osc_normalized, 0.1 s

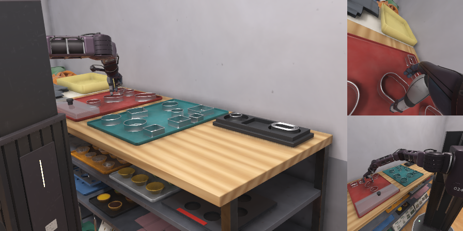R 63 -717 50, 0 0 -100, 41 -91 0, 72, tips 13 -3 105, 20 81 106, 5 81 106, -9 34 56, -18 32 50. Base. Camera -938 692 428, 42 -86 -29, -90 -42 -5

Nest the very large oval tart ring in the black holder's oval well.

[0.000, -0.002, -0.035, 0.000, 0.000, 0.000, -0.79, 0.000, 0.000, 0.000, 0.000, 0.000, 0.000, 0.000, 0.000, 0.000, 0.000, 0.000, 0.000, 0.000, 0.000, 0.000, 0.000, 0.000, 0.000]
